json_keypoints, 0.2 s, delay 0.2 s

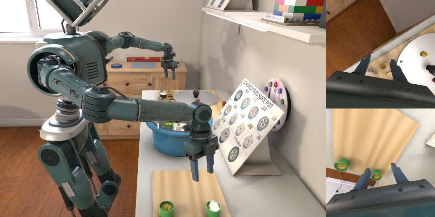R 584 -347 97, 12 -11 -99, 71 71 0, 58. L 377 726 104, 11 18 -98, 82 -57 -1, 56. Base. Camera 534 -1089 635, -10 91 -39, 99 12 1
{"right": {"points": [569.9, -333.5, 215.7, 556.9, -374.8, 97.2, 611.8, -319.6, 97.5]}, "left": {"points": [363.5, 704.6, 221.9, 407.7, 704.2, 104.1, 345.6, 747.5, 104.9]}, "base": [0.0, 0.0, 0.000]}

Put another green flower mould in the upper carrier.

{"right": {"points": [590.1, -401.0, 189.8, 587.5, -451.0, 74.0, 638.2, -392.0, 73.5]}, "left": {"points": [363.6, 704.5, 221.9, 407.8, 704.0, 104.1, 345.8, 747.4, 105.0]}, "base": [-0.2, 0.1, 0.000]}
